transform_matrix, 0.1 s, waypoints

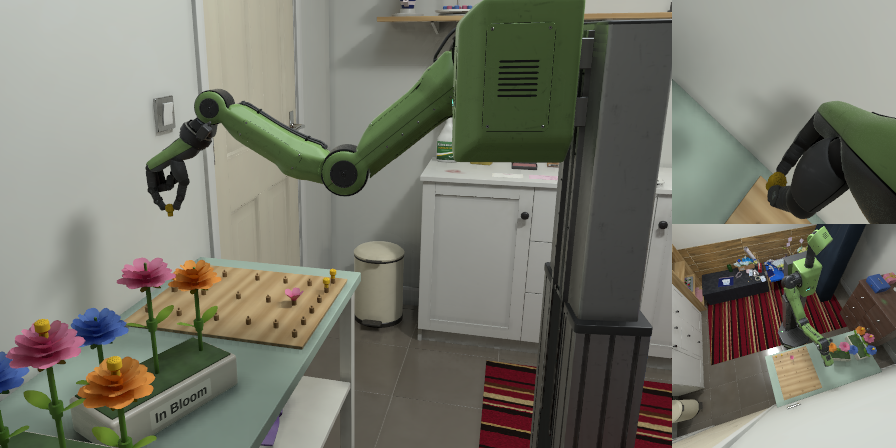R 705 -126 310, 0 0 -100, 100 9 0, 5, tips 15 32 124, 16 60 125, 7 44 67, -10 41 60. Base. Camera 191 1007 643, 14 -94 -30, -99 -14 -1
matrix: -0.085 0.996 0.005 0.705 0.996 0.085 -0.001 -0.126 -0.001 0.005 -1.000 0.310; gripper: 0.005; thumb: 0.015 0.032 0.124; index: 0.016 0.060 0.125; middle: 0.007 0.044 0.067; ring: -0.010 0.041 0.060
base: 0.000 0.000 0.000

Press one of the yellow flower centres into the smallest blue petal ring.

matrix: -0.080 0.997 0.004 0.706 0.997 0.080 -0.005 -0.124 -0.005 0.004 -1.000 0.309; gripper: 0.000; thumb: 0.016 0.037 0.122; index: 0.017 0.054 0.124; middle: 0.006 0.043 0.067
base: 0.000 0.000 0.132
